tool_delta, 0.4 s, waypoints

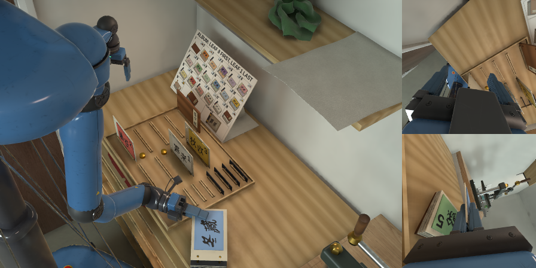R 22 1248 836, 93 5 -36, -1 -99 -17, 9. L -330 1111 1407, 0 100 0, 98 0 -21, 94. Base. Camera 2136, 1 72 70, 100 -1 0

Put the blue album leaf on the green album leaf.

R500495500500500500492 L500500500
